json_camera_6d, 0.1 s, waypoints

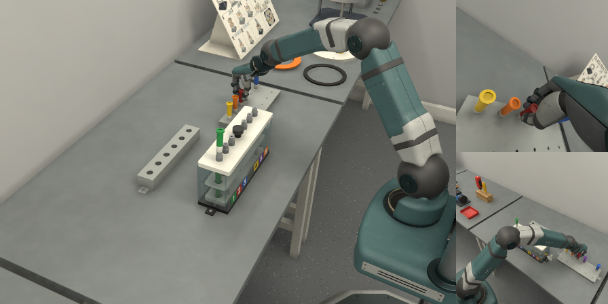R 42 -188 1663, -5 76 65, -59 -54 59, 9, tips 15 33 125, 24 55 126, 6 58 125. Base. Camera 938, 2 -79 -62
{"arm": {"position": [0.042, -0.188, 1.663], "rotation": [-0.802, 0.354, -0.480, -0.595, -0.545, 0.591], "gripper": 0.009, "thumb": [0.015, 0.033, 0.125], "index": [0.024, 0.055, 0.126], "middle": [0.006, 0.058, 0.125]}, "base": [0.000, 0.000, 0.000]}

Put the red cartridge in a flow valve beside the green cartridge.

{"arm": {"position": [0.042, -0.188, 1.663], "rotation": [-0.802, 0.354, -0.482, -0.595, -0.544, 0.591], "gripper": 0.000, "thumb": [0.017, 0.054, 0.117], "index": [0.022, 0.048, 0.122], "middle": [0.006, 0.051, 0.121]}, "base": [-0.001, 0.000, 0.000]}
